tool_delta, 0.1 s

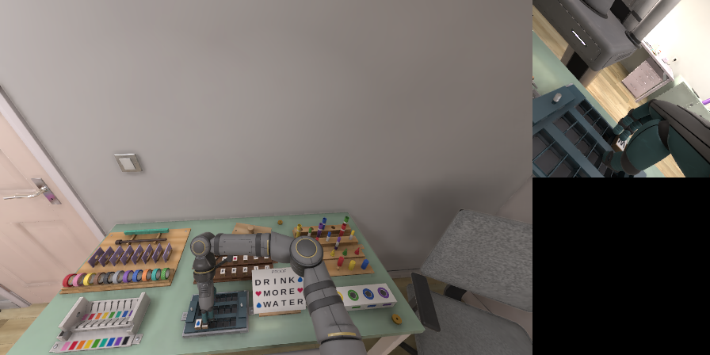R -173 662 256, 0 100 0, 10 0 -100, 26, tips 13 20 104, 18 59 105, 4 59 105. Base. Camera 723, 0 53 85, 100 0 0

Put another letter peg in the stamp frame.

R540448499500500501500t500500500i500500500m500500500 B500500500
